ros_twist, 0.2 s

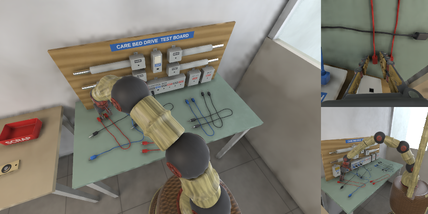R 704 341 826, 24 11 -96, -44 90 0, 36. Base. Head -19 52. Camera 45 168 1643, 58 -20 -79, -32 -95 0

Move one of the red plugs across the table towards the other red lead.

twist: {linear: {x: -0.003, y: 0.002, z: 0.002}, angular: {x: 0.00, y: 0.00, z: 0.00}}
gripper: {position: 0.000}
cmd_vel: {linear: {x: 0.000, y: 0.000}, angular: {z: 0.00}}
head: {pan: 0.00, tilt: 0.00}
